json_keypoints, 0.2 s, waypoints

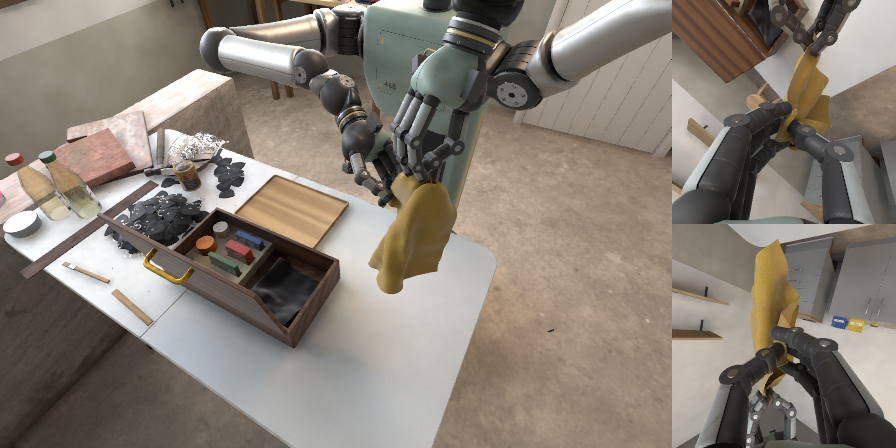R 485 179 299, 45 84 -32, -88 36 -30, 0, tips 0 -8 145, 23 -5 144, 0 9 149, -23 0 144. L 525 242 415, 46 -5 -89, -69 61 -39, 0, tips 0 11 145, 23 0 145, 0 -6 148, -23 2 145. Base. Camera 885 418 729, -49 -46 -74, -64 77 -4
{"right": {"points": [431.6, 78.7, 337.3, 494.2, 175.4, 302.2, 476.6, 182.6, 296.3], "thumb": [0.0, -8.1, 145.4], "index": [23.0, -4.9, 143.9], "middle": [0.0, 9.2, 148.6], "ring": [-23.0, -0.4, 144.5]}, "left": {"points": [470.4, 247.8, 521.4, 518.1, 247.8, 410.9, 532.0, 235.5, 418.7], "thumb": [0.0, 11.4, 144.6], "index": [23.0, -0.4, 144.7], "middle": [0.0, -6.4, 147.8], "ring": [-23.0, 2.1, 145.1]}, "base": [0.0, 0.0, 0.000]}

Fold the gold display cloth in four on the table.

{"right": {"points": [436.8, 77.9, 356.1, 494.4, 173.8, 311.7, 476.5, 179.2, 304.7], "thumb": [0.0, 3.5, 139.9], "index": [23.0, -5.0, 143.8], "middle": [0.0, -2.1, 144.1], "ring": [-23.0, -0.2, 144.2]}, "left": {"points": [470.6, 257.8, 519.1, 520.0, 254.4, 409.3, 534.0, 243.0, 417.8], "thumb": [0.0, 1.0, 139.7], "index": [23.0, 1.0, 144.0], "middle": [0.0, 3.2, 143.8], "ring": [-23.0, 4.7, 144.0]}}
